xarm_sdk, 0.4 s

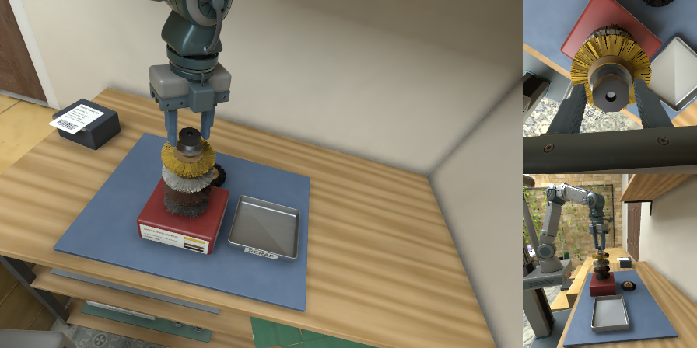R 436 -262 290, 0 0 -100, 54 -84 0, 49. Camera 51 -317 605, 70 -16 -70, -1 -98 22
arm.set_servo_cartesian([436.3, -261.7, 289.5, -179.8, 0.1, 32.9])
arm.set_gripper_position(381)

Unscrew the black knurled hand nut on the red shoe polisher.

arm.set_servo_cartesian([436.1, -262.5, 289.2, -179.7, 0.1, 29.9])
arm.set_gripper_position(72)
